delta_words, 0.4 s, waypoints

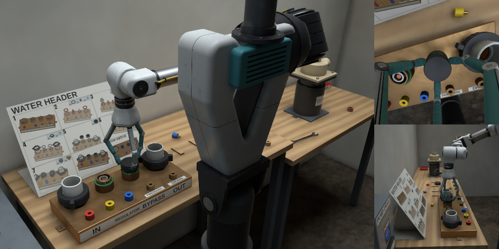R -177 686 1032, 0 100 1, 100 0 -9, 52, tips 0 -31 199, 29 16 199, -27 18 199. Base. Camera 787, 1 47 88, 100 -1 0

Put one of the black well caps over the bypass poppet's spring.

R right 1 down 2 away 2 cw 60 tipright 1 close 15t500514497i481489495m517489495 B500500500
